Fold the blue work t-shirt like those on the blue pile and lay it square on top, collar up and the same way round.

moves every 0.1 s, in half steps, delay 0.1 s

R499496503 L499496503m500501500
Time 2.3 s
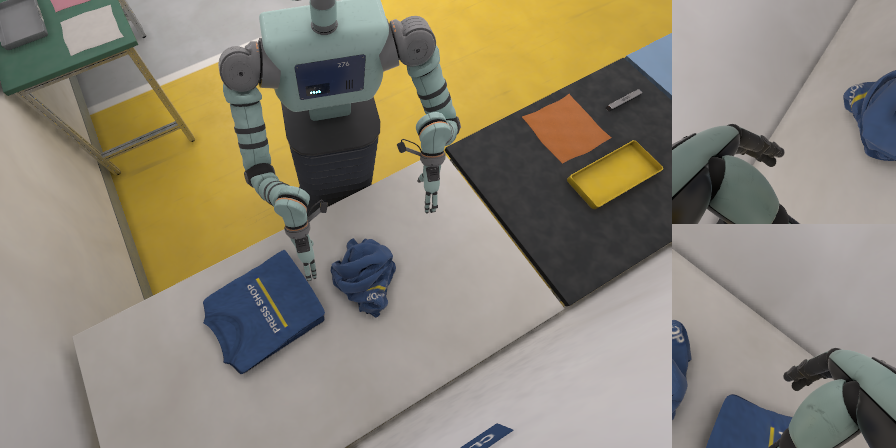C569 R480741317500600500518500402080t513490603i518589604m503590605e438742385 L562737364500600500482500598080t513510603i518411604m503410605e587745430

R492494502e488498495 L494500494498502501500t500495501i500505501m500505500
R480490504e472496492 L485506480496504499500
R466486506e467496496 L474514464493506498500i500505501m500505500
R454482508e473500500 L465520450491508499500t500495500i500504500m500505500
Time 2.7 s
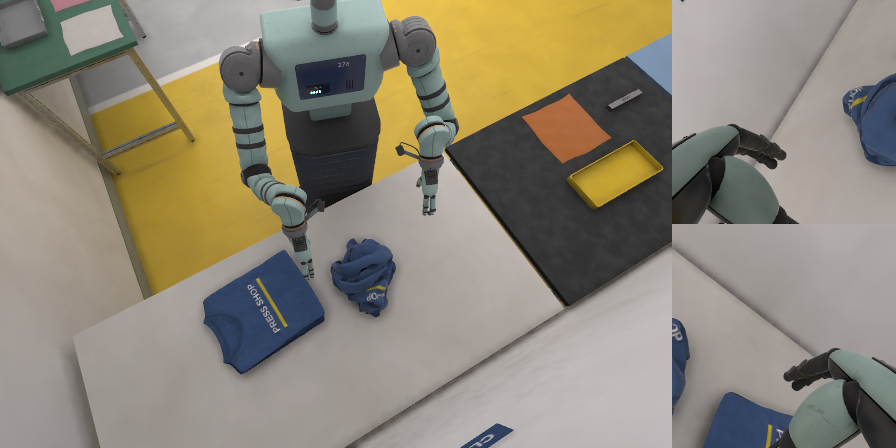C569 R478741317500600500518500402080t513490603i518589604m503590605e435741385 L561738362500600499483501599079t513507604i518415605m503414605e585745430

R447478511 L460524441489510499500t500494501i500503501m500502500
R443478512 L457526436488512502500t500483501i500510501m500505500
R443476512 L457526432485512500500t500496500i500502500m500502500
R442474510 L457528432485512500500t500490500i500507500m500505500
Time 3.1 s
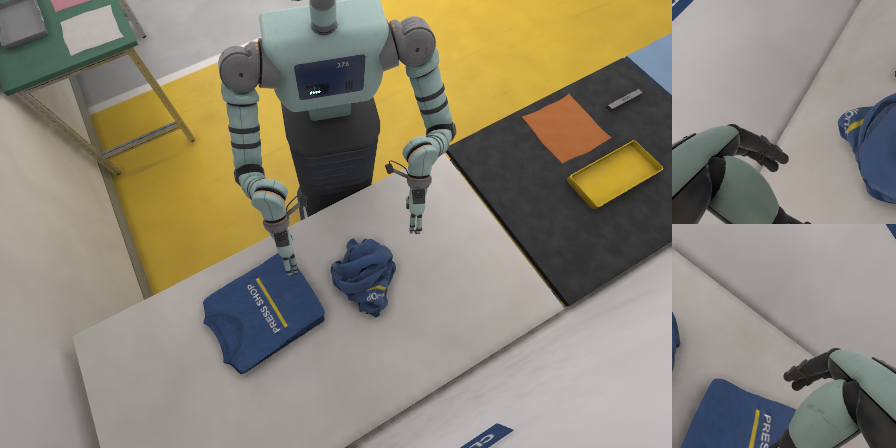C569 R465736319500600500519500402080t513490603i518589604m503590605e430742386 L551744347500600491491509599062t513496605i518423606m504419605e583745426

R442476510 L455530432485512500500t500508499i500496499m500499500
R441476512 L455530430485512500500i500496499
R441476512 L457528430485512500500m500498500
R443476512 L457528432485512500500
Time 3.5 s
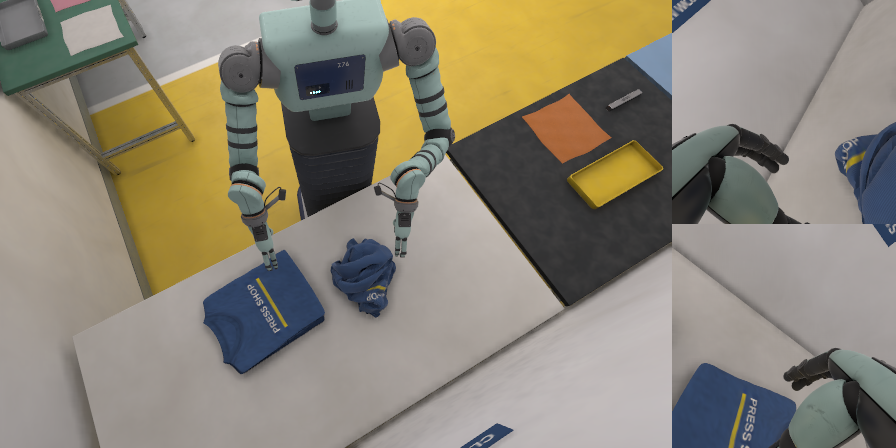C569 R452731321500600500519500402080t513490603i518589604m503590605e426742387 L542751331499598481500519598067t513500605i518421605m504420605e580743419

R443474512e453488498 L455530432487512500500
R443474512e422478498 L457528432488512502500
R443476512e415474502 L458526434486512502500
R447478511e422472506 L460526439487512500500
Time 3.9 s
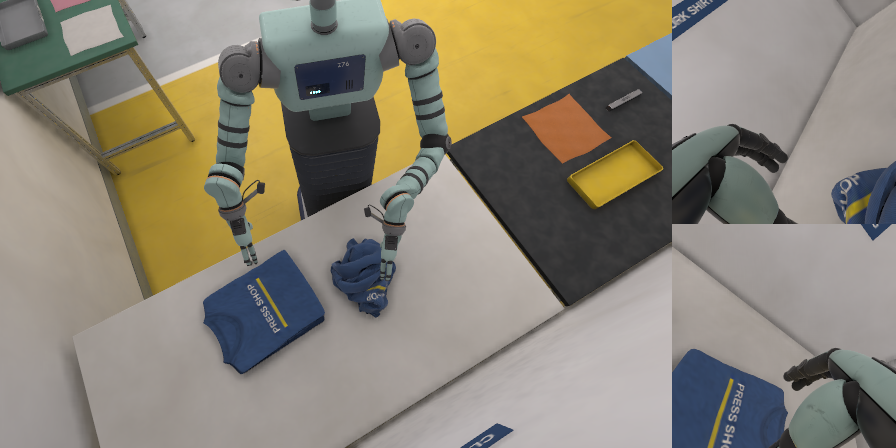C569 R440726324500600500518500402080t513490603i518589604m503590605e415740387 L532758315497596473509527596070t513502604i518419605m504420605e576739411

R457480509e431472507 L467520450490510501500
R467484508e452480507 L477516461492506501500
R481488506e476490503 L487510479494504500500
Re494498502 L498500492
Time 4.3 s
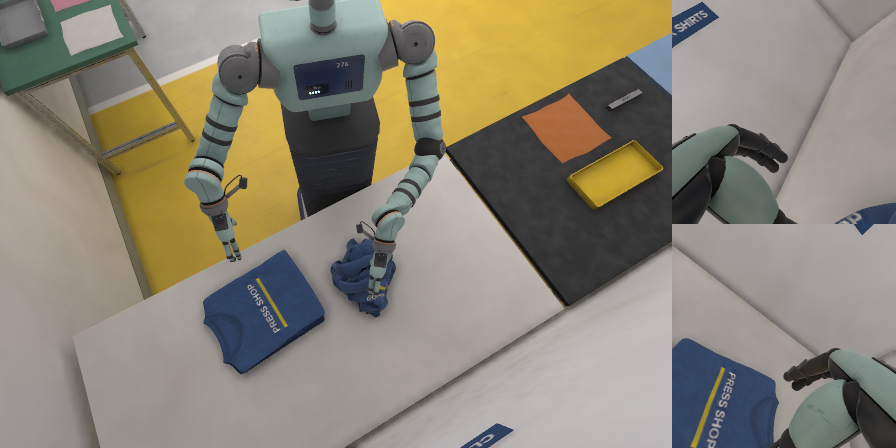C569 R431723325500600500518500402080t513490603i518589604m503590605e400734388 L525763304495594467515533593070t513502604i518419605m504420605e570736404

hold
hold
hold
hold
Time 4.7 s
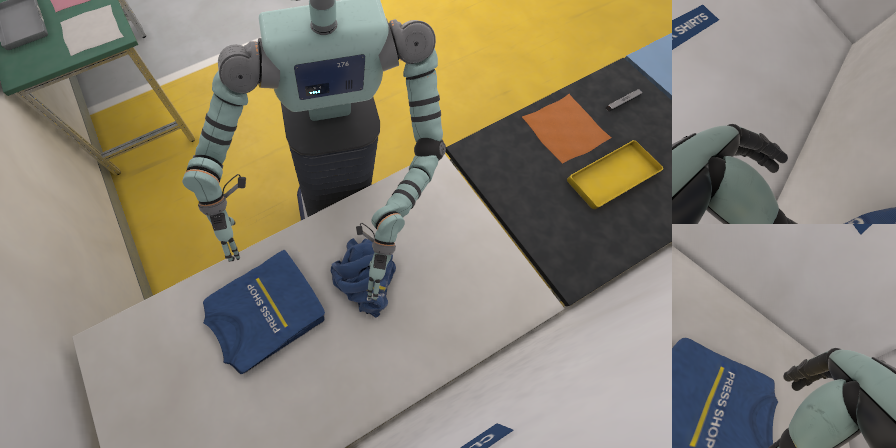C569 R430723325500600500518500402080t513490603i518589604m503590605e399733389 L525763304495594466515534593070t513502604i518419605m504420605e570735403

hold
R501494504 L502494506
R504494505 L502494506
L501496504
hold
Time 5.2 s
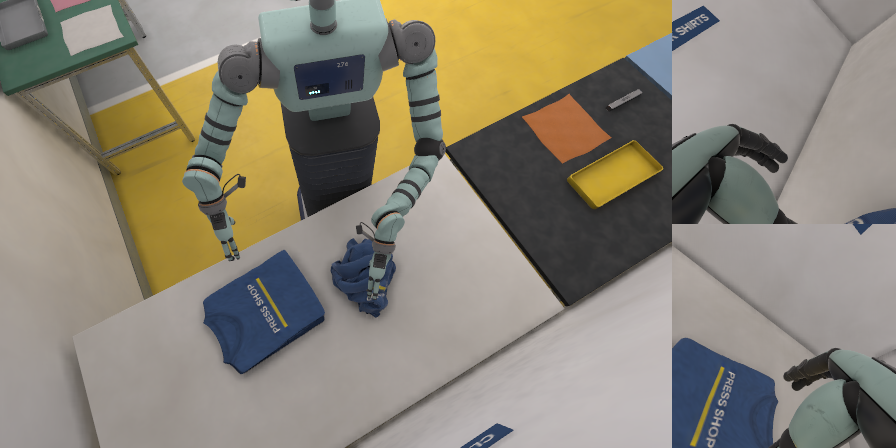C569 R431723326500600500518500402080t513490603i518589604m503590605e399733389 L525762304495594466515534593070t513502604i518419605m504420605e570735403

hold
L501508496
L501522489
L501536483
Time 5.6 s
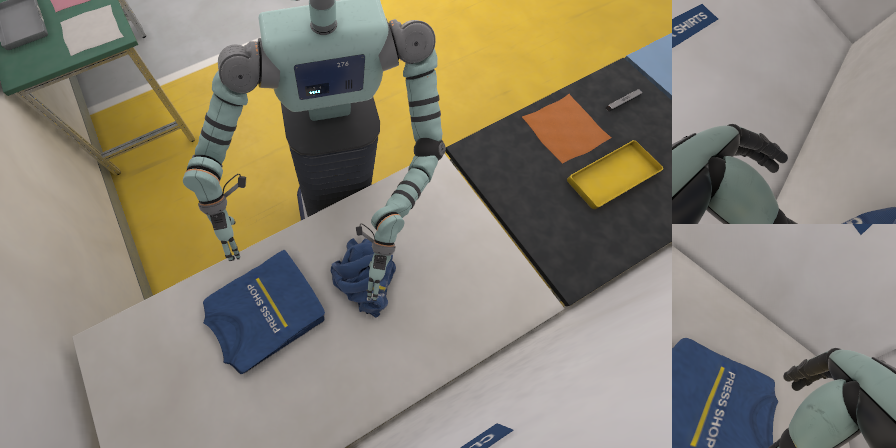C569 R431723326500600500518500402080t513490603i518589604m503590605e399733389 L525764303495594466515534593070t513502604i518419605m504420605e569735403

L501548477
L500554479
L499556484
L500556487499500503500
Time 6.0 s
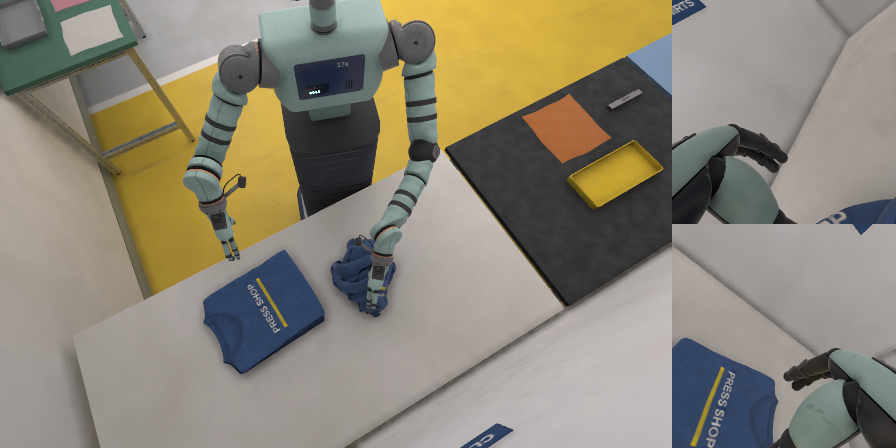C569 R431723325500600500518500402080t513490603i518589604m503590605e399733389 L524776298495594466515534593070t513502604i518419605m504420605e565734400

L499556492
L499556496500500500500
L501556497
L502544499
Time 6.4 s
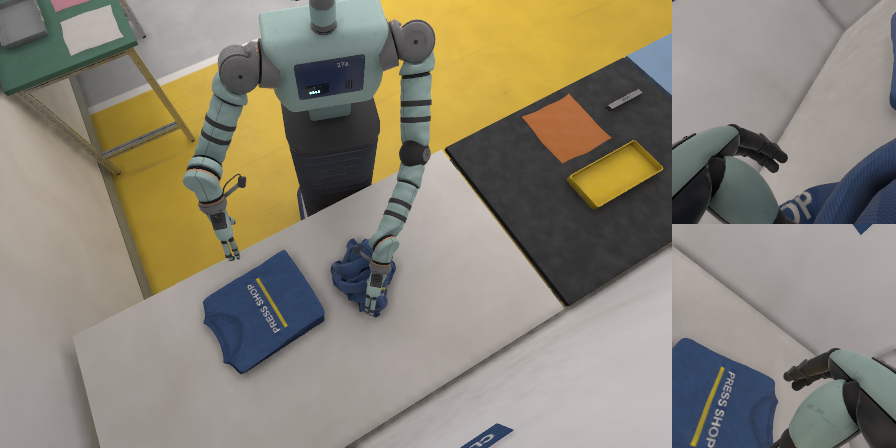C569 R431723326500600500518500402080t513490603i518589604m503590605e399733389 L524789296494594466515534593070t513502604i518419605m504420605e557732397

L501528502
L501514504
hold
hold
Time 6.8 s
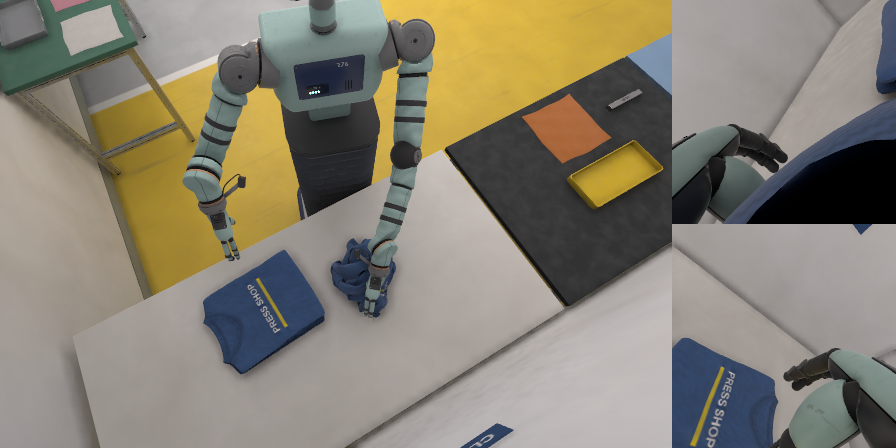C569 R430723326500600500518500402080t513490603i518589604m503590605e399733389 L524796295494594466515534593070t513502604i518419605m504420605e550730395

hold
hold
hold
L503496503
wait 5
Lt500497500i500504500m500503500
Lt500495500i500506500m500505500
Lt500495500i500506500m500505500
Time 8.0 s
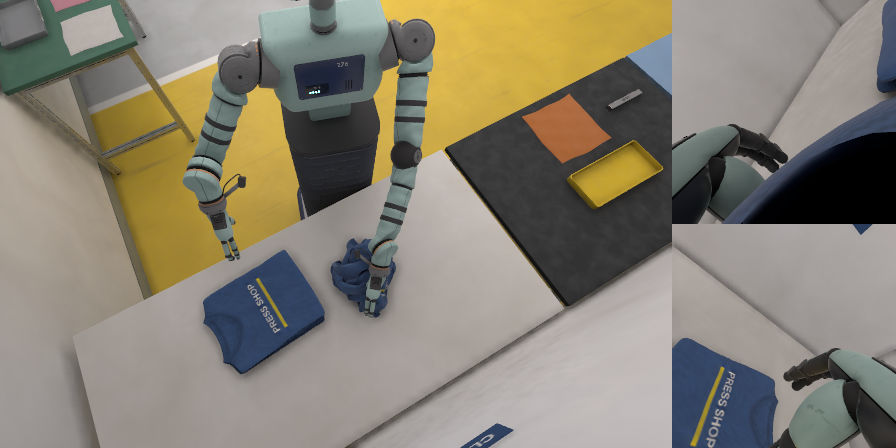C569 R431723326500600500518500402080t513490603i518589604m503590605e399733389 L524795295494594467515534593067t513500604i518421605m504421605e550729395

Lt500495500i500506500m500505500
Lt500495500i500506500m500505500
Lt500495500i500506500m500505500
Lt500495500i500505500m500505500
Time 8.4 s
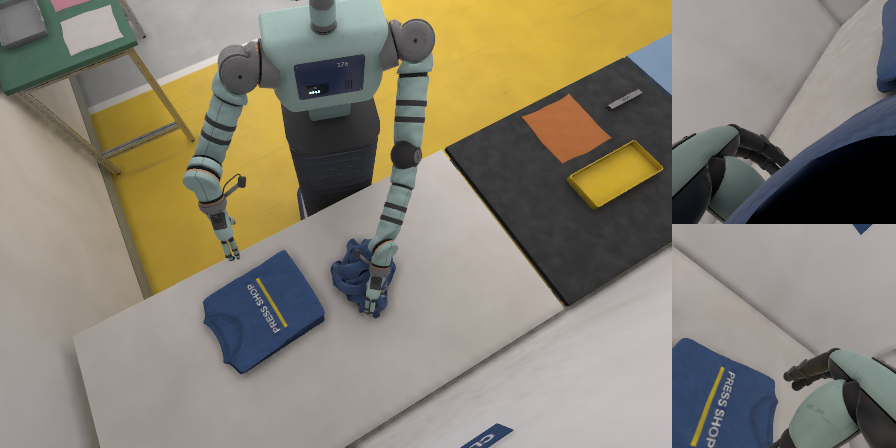C569 R431723326500600500518500402080t513490603i518589604m503590605e399733389 L524795295494594466515534593054t513495604i518429605m504427605e550730395

Lt500495500i500505500m500505500
Lt500495500i500505500m500505500
Lt500495500i500505500m500505500
Lt500495500i500505500m500505500
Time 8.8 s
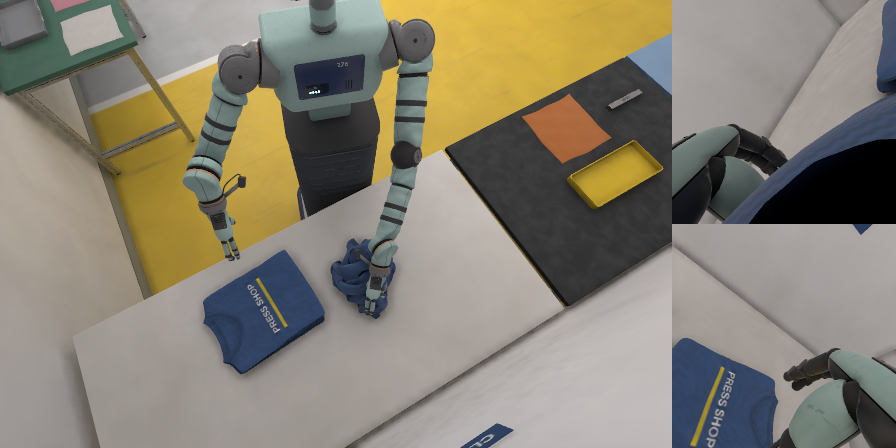C569 R431723326500600500518500402080t513490603i518589604m503590605e399733389 L524795295494594466515534593043t513490604i518435605m504433605e550730395

Lt500496500i500505500m500505500
Lt500496500i500504500m500505500
Lt500496500i500504500m500505500
Lt500495500i500504500m500505500
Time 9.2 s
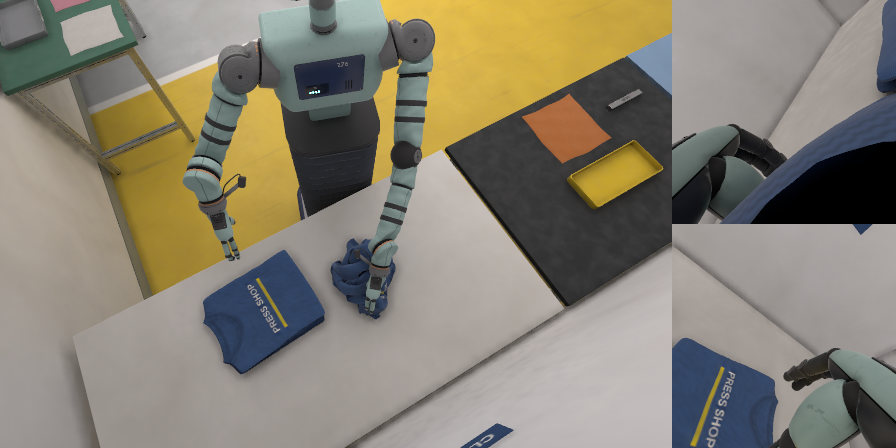C569 R431723326500600500518500402080t513490603i518589604m503590605e399733389 L524795295494594466515534593035t513487604i518440605m504438605e550730395

Lt500495500i500504500m500505500
Lt500495500i500505500m500505500
Lt500495500i500505500m500505500
Lt500495500i500505500m500505500
